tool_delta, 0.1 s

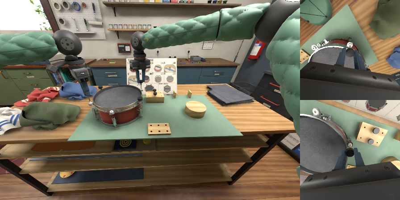R -56 234 595, 0 100 0, 86 0 52, 24. L -310 235 438, 0 100 0, -70 0 72, 24. Base. Head 1 32. Camera 423, 0 54 84, 100 0 0

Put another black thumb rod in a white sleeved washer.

R500500507500500500476 L500500506500500500476 E501500
